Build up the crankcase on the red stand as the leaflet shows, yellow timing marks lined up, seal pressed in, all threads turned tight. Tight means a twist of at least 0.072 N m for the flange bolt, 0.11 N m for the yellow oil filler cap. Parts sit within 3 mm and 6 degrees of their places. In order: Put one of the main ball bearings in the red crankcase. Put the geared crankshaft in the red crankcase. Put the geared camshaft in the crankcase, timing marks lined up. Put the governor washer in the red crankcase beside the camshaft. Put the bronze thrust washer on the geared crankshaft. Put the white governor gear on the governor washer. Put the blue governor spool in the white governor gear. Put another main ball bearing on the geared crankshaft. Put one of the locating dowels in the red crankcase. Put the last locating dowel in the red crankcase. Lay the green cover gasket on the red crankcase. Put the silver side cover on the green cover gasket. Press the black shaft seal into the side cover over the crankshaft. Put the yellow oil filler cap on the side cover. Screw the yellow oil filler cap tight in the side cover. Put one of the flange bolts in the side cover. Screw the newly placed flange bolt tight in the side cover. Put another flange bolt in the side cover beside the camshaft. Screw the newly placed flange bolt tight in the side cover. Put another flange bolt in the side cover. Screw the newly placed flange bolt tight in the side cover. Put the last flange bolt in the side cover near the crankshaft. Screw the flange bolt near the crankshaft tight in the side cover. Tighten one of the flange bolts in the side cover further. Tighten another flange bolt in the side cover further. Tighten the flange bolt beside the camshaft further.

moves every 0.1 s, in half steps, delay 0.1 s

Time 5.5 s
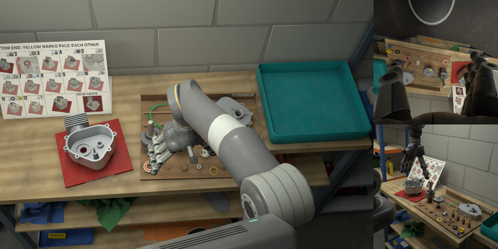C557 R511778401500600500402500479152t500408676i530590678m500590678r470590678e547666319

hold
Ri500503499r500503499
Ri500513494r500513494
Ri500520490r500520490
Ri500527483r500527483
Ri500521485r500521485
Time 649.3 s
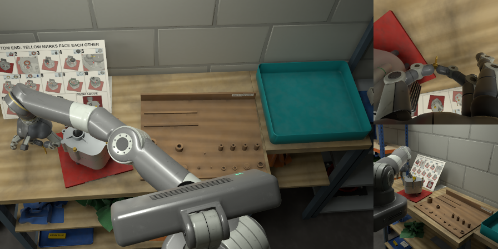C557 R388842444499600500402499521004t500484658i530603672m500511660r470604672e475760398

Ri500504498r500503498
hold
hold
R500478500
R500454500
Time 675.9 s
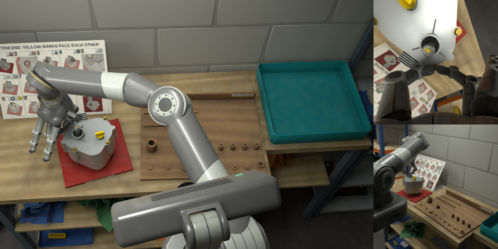C557 R410819447500600500433500426004t500485657i530618662m500512660r470616664e502735413

R501500504500586500500t500504498i500493505m500493497r500492505
R501502504500550500500i500492505r500492505
Ri500492505m500492496r500493504
R501502502500502500500t500505498i500492505m500491496r500492504
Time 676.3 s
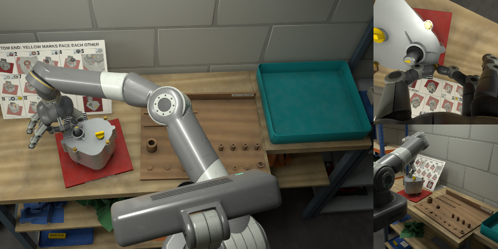C557 R410819447500600500406500467004t500485658i530610668m500512660r470606670e502736414

Ri500492505r500492504
R503502503500498500500i500492504r500494503
Rr500495503
Rt500503498i500498501m500494497r500498501
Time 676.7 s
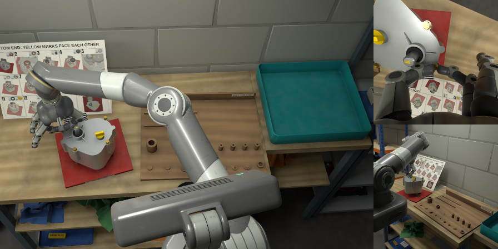C557 R410819447500600500406500467004t500486658i530599674m500513660r470598674e502735414

R501500502500492500500t500501499i500503499m500498499r500501499
R501500502500478500500t500499500i500504498m500501500r500503498
R501500502500446500500t500497500m500502500
R502500501500416500500t500496500m500503500e503506503
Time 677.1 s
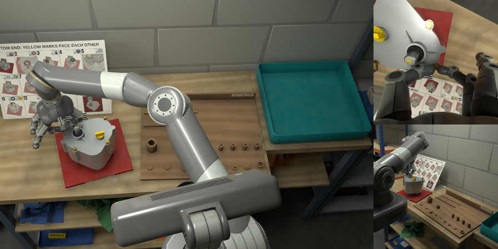C557 R410819447500600500411500455005t500485658i530601673m500514660r470598674e502735413

R502500501500406500500
R502502501500404500500i500505497r500506497
R500500500500404500500i500511493m500501500r500511494
R501500498500408500500t500499500i500510494r500510494e502502501
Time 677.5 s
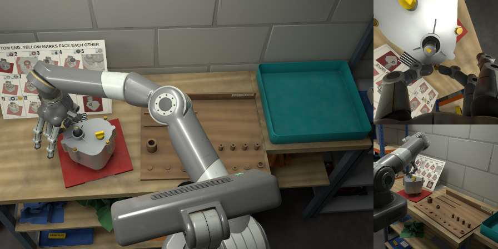C557 R410819447500600500463500407011t500482658i530605671m500516660r470602672e502735414

R500500500500438500500i500512492r500513492
R500500500500476500500i500510492r500513491
Ri500509493r500511492
Ri500506495r500507494
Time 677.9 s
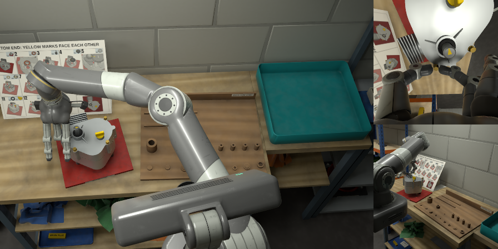C557 R410819447500600500500500400012t500481658i530619662m500517660r470618662e502736414

Rt500502500i500504496m500497500r500505496
R502500501500504500500t500505500m500495500
R501500498500508500500m500495500
R501500498500510500500t500504500m500495500
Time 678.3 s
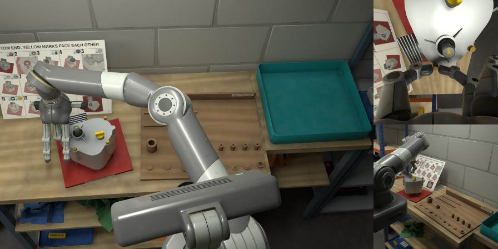C557 R410819447500600500498500400006t500484658i530620661m500514660r470625657e502736414

R500500500500512500500t500499500m500499499
R500502500500538500500t500501499i500504496m500496498r500498502
R499502502500574500500t500503497i500501499m500494496r500493506e502502501
R499500502500592500500t500502498i500499500m500495497r500493506
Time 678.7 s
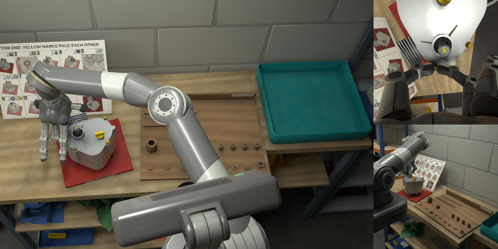C557 R410819447500600500474500403004t500485658i530619662m500512660r470624658e502736414

R499502502500594500500i500499501r500493506
R501500502500594500500i500499500r500493505e501504502
R501500504500594500500t500503498i500499500m500494497r500494504
R501502504500572500500t500504498i500497502m500493497r500495503
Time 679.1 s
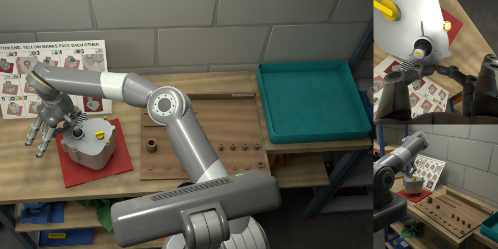C557 R410819447500600500416500445004t500485657i530615665m500512660r470614666e502736414

R503500503500532500500i500492505m500492496r500492505
Ri500492505r500492505
R503502503500500500500t500504498i500492505m500491496r500492505
Ri500492505r500492504
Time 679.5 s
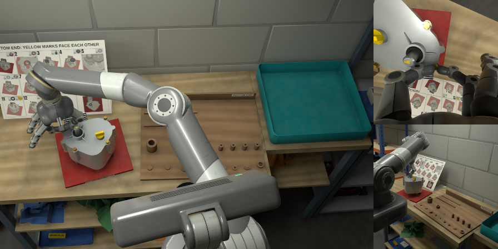C557 R410819447500600500406500467004t500485657i530607670m500512660r470606671e502735413

Ri500492504r500493503
R503500503500496500500t500502499i500498501m500495498r500499501
R503500503500490500500t500500499i500505497m500499500r500505498
R503500503500466500500t500498500m500501500
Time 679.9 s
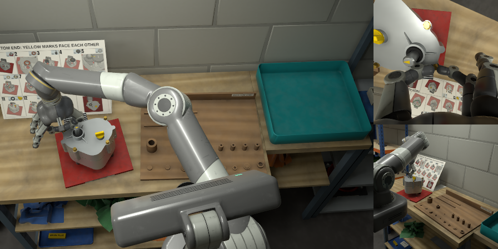C557 R410819447500600500406500465004t500485657i530600674m500513660r470600674e502735413

R503500503500432500500t500497500m500503500e503504503
R502500501500410500500r500501499
R502502499500404500500t500498500
R501500498500404500500e502502501
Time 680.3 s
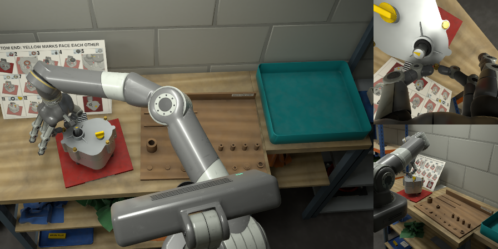C557 R410819447500600500437500422010t500483657i530605671m500516660r470604672e502735414

R500500500500404500500
R499500502500416500500i500508495m500501500r500509495
R500500500500454500500t500499501i500513491r500514491
R501500498500488500500i500514490r500513490
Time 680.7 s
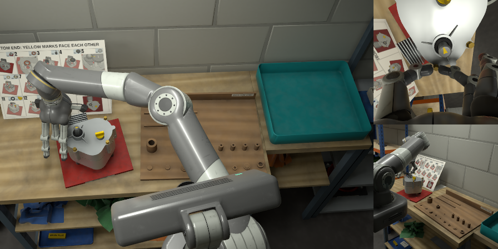C557 R410819447500600500497500400011t500482657i530610668m500516660r470610669e502735414

Ri500511492r500509493
Ri500507494r500507494
Rt500505500i500504496m500495500r500506495
R500498500500504500500
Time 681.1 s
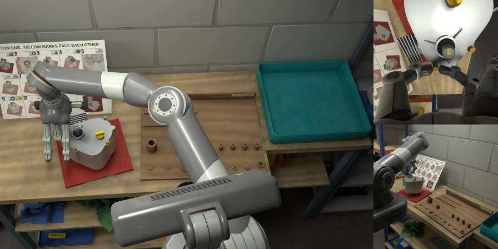C557 R410819447500600500499500400012t500482658i530623659m500516660r470622659e502735414

R498498499500508500500t500505500m500495500
R500500500500508500500t500504500m500500499
R501500498500520500500t500500499i500500501m500497498
R501502498500554500500t500502498i500496503m500494497r500497503e503504503
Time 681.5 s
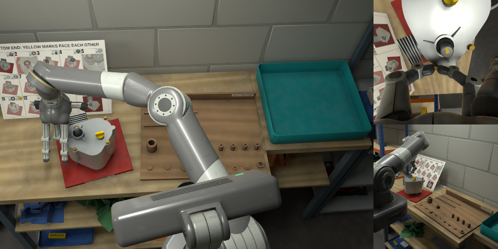C557 R410819447500600500493500400004t500486658i530625657m500513660r470625657e502735413

R498502499500582500500t500504497i500493506m500491496r500492507
R499502502500592500500t500504497i500492506r500491508
R499500502500594500500t500505497i500492506r500491507e501504502
R499500502500594500500i500492506r500491506
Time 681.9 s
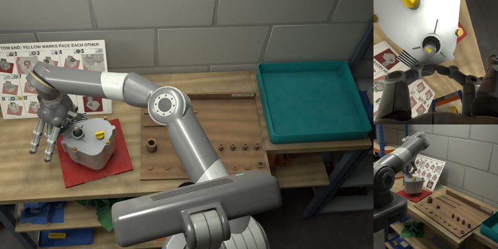C557 R410819447500600500436500423004t500485658i530617663m500512660r470617664e502736414

R501502502500590500500i500492505r500493505
R501502502500558500500i500492505r500492505
R501502502500520500500i500492505r500492505
Ri500492505
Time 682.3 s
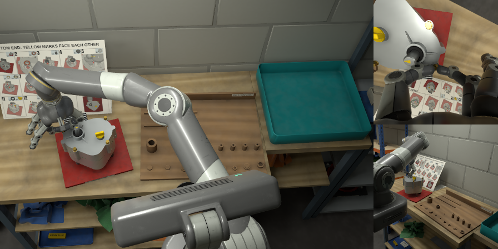C557 R410819447500600500406500467004t500485658i530607669m500512660r470607671e502735413

Ri500492504r500495502
Rt500504497i500494503m500493497r500497501
R501500502500494500500t500502499i500501500m500497499r500501500
R501500502500484500500t500499500i500505497m500501500r500503499
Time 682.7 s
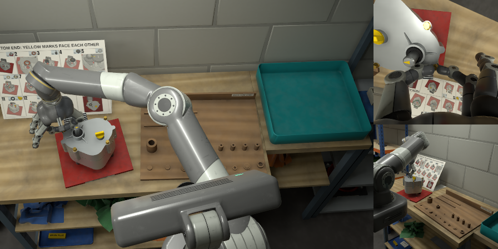C557 R410819447500600500406500466004t500485658i530599674m500512660r470601674e502735413

R501500502500454500500t500498500m500502500e503506503
R501500502500422500500t500496500m500504500
R502500501500406500500m500503500
R502500499500404500500i500503499r500503498
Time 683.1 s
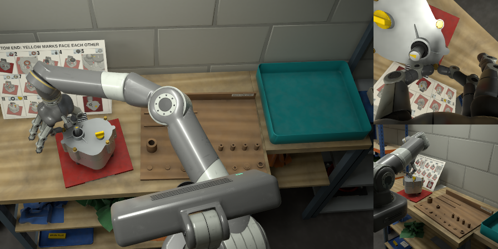C557 R410819447500600500429500430009t500483658i530604671m500515660r470603673e502735414

R501500498500404500500i500509495r500511493e502502501
R500500500502406501500i500512493r500513491
R500500500500432500500i500513491r500511492
R500500500500470500500i500511492
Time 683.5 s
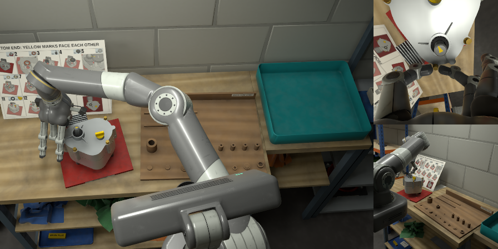C557 R410819447500600500492500400011t500481658i530615665m500516660r470614666e502735414

R500500500i500507494r500506495
Ri500504496
Rt500501500i500503498m500499500r500509492
Rt500505500m500495500
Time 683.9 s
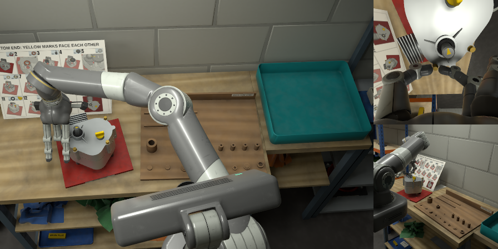C557 R410819447500600500499500400011t500481658i530623658m500516660r470617664e502735414

R500500500500502500500
R500500500500506500500t500504500m500495500
R500500500500508500500t500499500m500499500
R500500500500532500500t500501499i500498502m500496498r500503497e501506502
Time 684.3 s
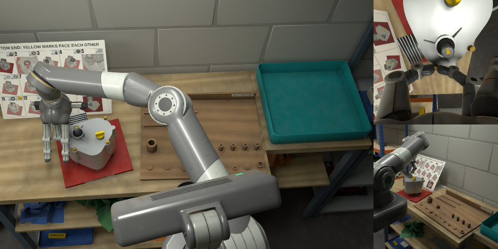C557 R410819447500600500496500400005t500485658i530625657m500513661r470621660e502735414

R500500500500568500500t500502498i500494506m500495497r500499500
R501502502500590500500i500493506r500498502
R501502502500596500500t500503499i500493506m500495498r500498501e499502502
R501500502500596500500t500503498i500494505m500494497r500499501
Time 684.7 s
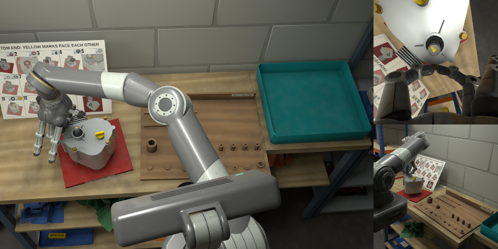C557 R410819447500600500446500416004t500485658i530619662m500512660r470617664e502736414

R501502502500596500500t500504498i500494505m500493497r500498501
R501502502500580500500i500496503m500492496r500498501e502502501
R501500502500542500500t500504498i500497502m500491496r500497502
R501502502500512500500t500505497i500497502r500492505
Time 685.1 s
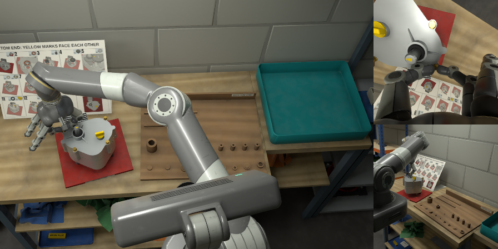C557 R410819447500600500406500465004t500485658i530613667m500512660r470613667e502736414

Ri500496503r500492505
Ri500495503r500492505
R503500503500496500500t500503498i500497502m500494497r500498501
R503500503500490500500t500501500i500502498m500499500r500504498
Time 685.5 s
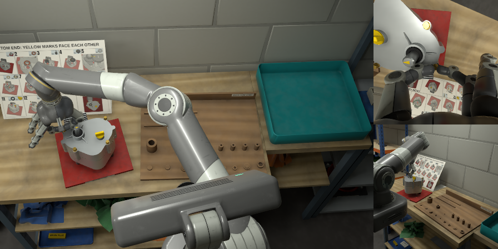C557 R410819447500600500406500467004t500485658i530607671m500512660r470604672e502735414

R503500503500474500500t500499500i500504497m500501500r500505497
R503500503500440500500t500497500m500503500
R502500501500412500500t500496500m500503500e501504502
R501500498500404500500
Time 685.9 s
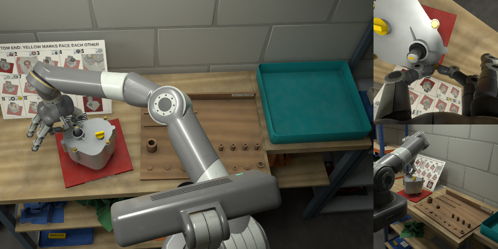C557 R410819447500600500421500438008t500484658i530611668m500515660r470609669e502736414

R500500500500404500500i500504498r500504497
R500500500500404500500i500508494r500510493e500502500
R501500498500410500500i500510492r500512491
R502500501500446500500i500509493r500510492
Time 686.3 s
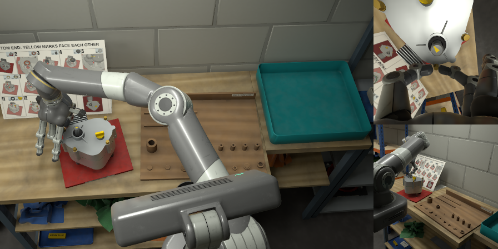C557 R410819447500600500484500401011t500482657i530616664m500516660r470616664e503736414

R500500500500484500500i500506495r500505495
R500500500r500505496
Ri500502498r500505496
Rt500504500m500495499
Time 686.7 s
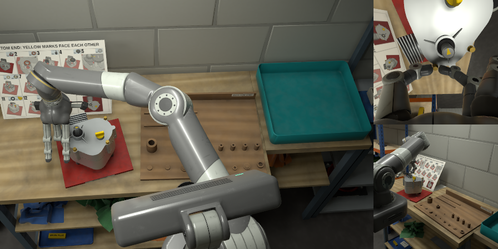C557 R410819447500600500499500400011t500482657i530623658m500516660r470621661e502736414

R500500500500502500500t500505500r500503497
R500500500500506500500m500495500
R500500500500508500500t500504500m500500501
R500500500500514500500t500499500m500499499
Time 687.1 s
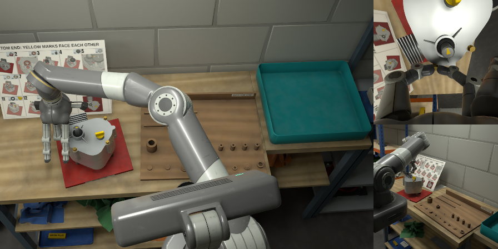C557 R410819447500600500496500400004t500485658i530625657m500512660r470625657e502735414

R500502500500546500500t500501499i500497503m500495497r500497503
R500502500500580500500t500503497i500493506m500492495r500493506e501504502
R500500500500592500500i500493506m500491495r500493506
R499500502500594500500t500504497i500492506r500492506
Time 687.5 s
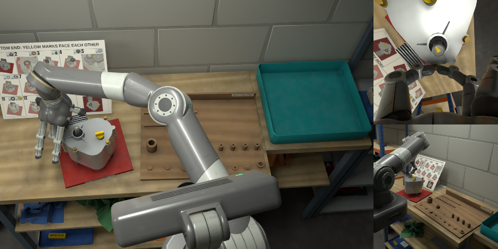C557 R410819447500600500454500411004t500485657i530620661m500512660r470620661e502736414

R499500502500596500500i500492506r500492506e496502501
R501500502500594500500i500492506r500492506
R501500504500566500500i500492505r500492505
R501500504500526500500i500492505r500492505
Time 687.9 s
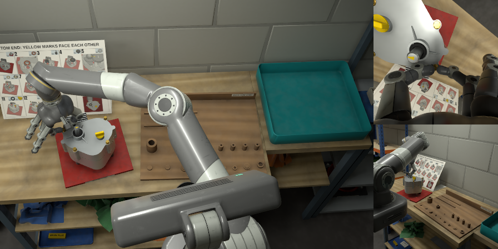C557 R410819447500600500408500461004t500485657i530611668m500512660r470611668e502735413

R503500505500504500500i500492505r500492505
Ri500492504r500492504
Rt500504498i500495503m500492496r500495503
R503498503500494500500t500502499i500501500m500496498r500501500
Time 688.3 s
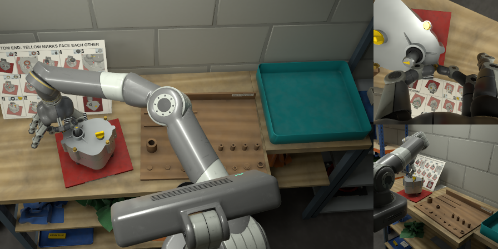C557 R410819447500600500406500467004t500485657i530600674m500512660r470601674e502735413

R503498503500488500500t500499500i500505497m500501500r500505497
R501498502500462500500t500498500m500502500e503506503
R501498502500426500500t500496500m500503500
R502500501500408500500
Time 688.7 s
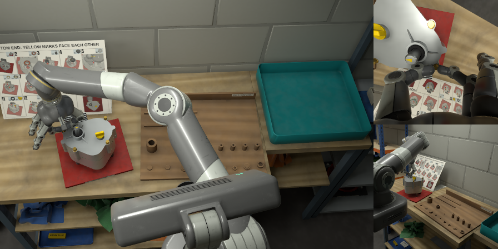C557 R410819447500600500415500447007t500484657i530604672m500514660r470604672e502736414

R501500498502404501500
R501502498500404500500i500504498r500504498e501506502
R502500501500404500500i500511493r500511493
R501502502500424500500i500514490r500514490
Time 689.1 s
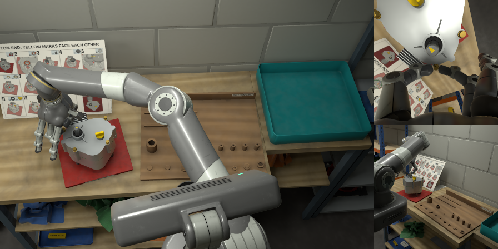C557 R410819447500600500473500404011t500482657i530608670m500516660r470608670e503736414

R500500500500462500500t500499501i500513490r500513490
R500500500500490500500i500509493m500501500r500509493
R500500500i500505495r500505496
Rr500502498
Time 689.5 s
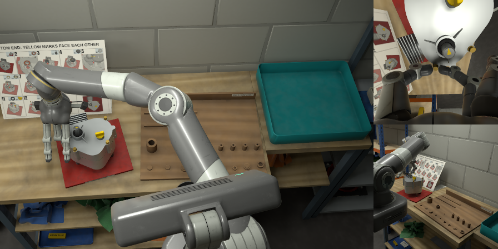C557 R410819447500600500500500400012t500481658i530623658m500516660r470623658e502736414

Rt500505500i500501499m500495500r500501499
R501500498500502500500
R501500498500504500500t500505500m500495500
R500498500500506500500t500504500m500499500
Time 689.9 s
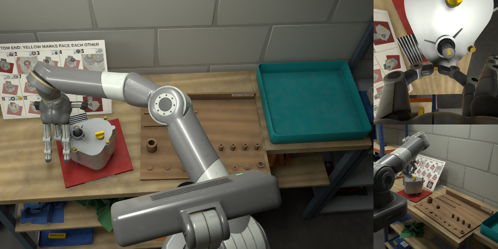C557 R410819447500600500499500400005t500484658i530622660m500513661r470622659e502735414

R500500500500526500500t500500499i500502498m500497498
R500500500500562500500t500501498i500499501m500494497r500499501e499504502
R500500500500588500500i500497503r500496503
R499502502500596500500t500503498i500496503r500495504
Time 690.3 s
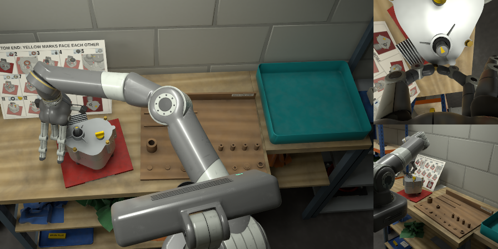C557 R410819447500600500466500406004t500485658i530621660m500512660r470622660e502736414

R499500502500596500500i500495504m500494497r500495504e500502500
R501500502500596500500t500504498i500494504m500493497r500492506
R501502502500588500500i500492506r500492506
R501502502500552500500i500492505m500491496r500492505
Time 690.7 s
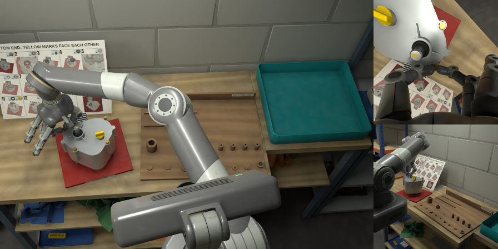C557 R410819447500600500412500453004t500485658i530614665m500512660r470614666e502735413

Rt500505497i500492505r500493504
Ri500493505m500491495r500494504
Ri500492505r500492504
Rt500503498i500495502m500493497r500495503
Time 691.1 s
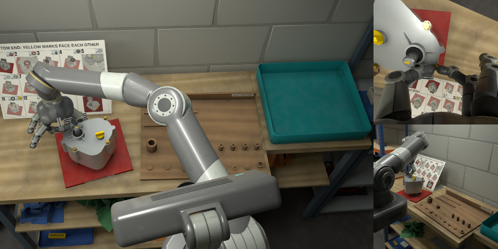C557 R410819447500600500406500467004t500485658i530606672m500512660r470605671e502735413

R503500503500492500500t500501499i500501499m500498499r500501499
R503500503500478500500t500499500i500506496m500501500r500505497
R501500502500446500500t500497500m500502500r500505497e501506502
R502500501500416500500t500496500m500503500
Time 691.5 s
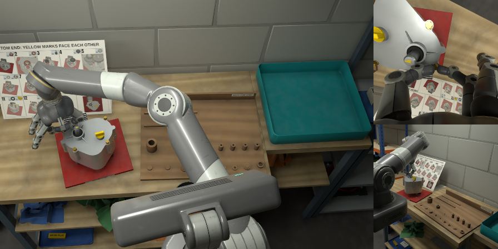C557 R410819447500600500411500455005t500485657i530605671m500513660r470605671e502736414

R502500501500406500500
R502500501502404501500m500502500e501500502
R500500500502404501500
R500500500500408500500i500509494r500509494
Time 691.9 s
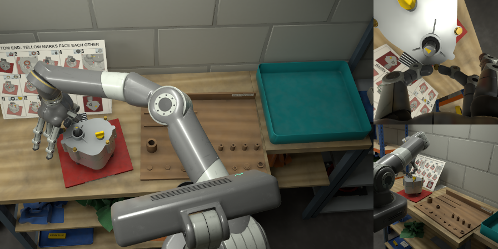C557 R410819447500600500463500407011t500482657i530607670m500516660r470606670e503735414

R500500500500438500500i500513491r500513491
R501500498500476500500i500513490r500513490e501504502
Rt500500501i500509493r500509493
Ri500506495r500506495
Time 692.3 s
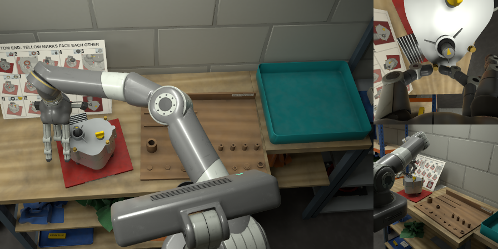C557 R410819447500600500500500400012t500482657i530620661m500516660r470619661e503736414

Rt500502501i500504497m500497500r500504497
Rt500505500m500494499r500502498
R500500500t500505500
Rt500505500m500495500
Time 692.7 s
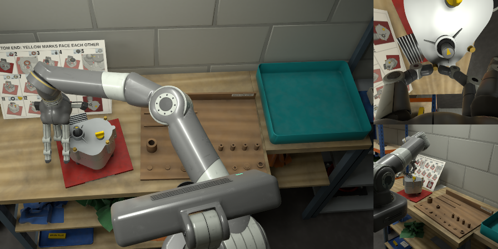C557 R410819447500600500499500400005t500484658i530625657m500513660r470624657e503736414

Rt500500499m500499499
Rt500501498i500498502m500495497r500497502
Rt500503496i500494505m500492495r500493506
Rt500505497i500491508r500492506
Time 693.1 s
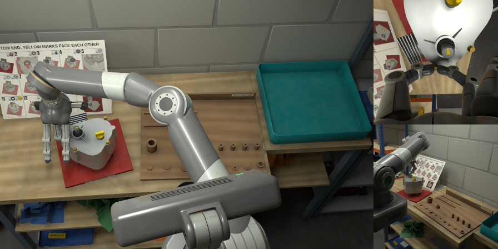C557 R410819447500600500499500400005t500484658i530624658m500512660r470622658e503736414

Ri500492506m500491496r500492506
R499500502500504500500i500492506r500492506
R500500500500510500500i500492506r500492505
R500500500500538500500i500492505r500492505
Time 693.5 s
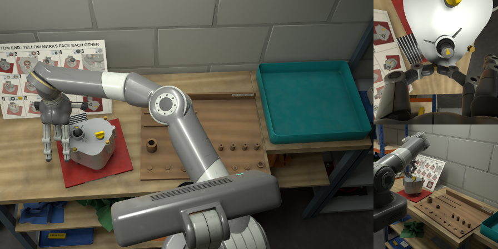C557 R410819447500600500497500400004t500484658i530613666m500512660r470613666e503736414

R499500502500572500500i500492505r500492505
R499502502500590500500r500492504e498504501
R499502502500594500500i500494503r500492504
R499502504500594500500r500493504
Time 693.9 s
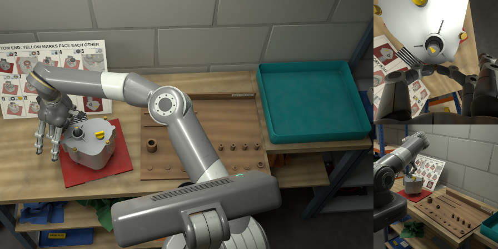C557 R410819447500600500445500417004t500485658i530605672m500512660r470602672e502735414

R501502504500594500500i500495503e498504501
R501502504500572500500i500495502r500495503
R501502504500534500500
hold
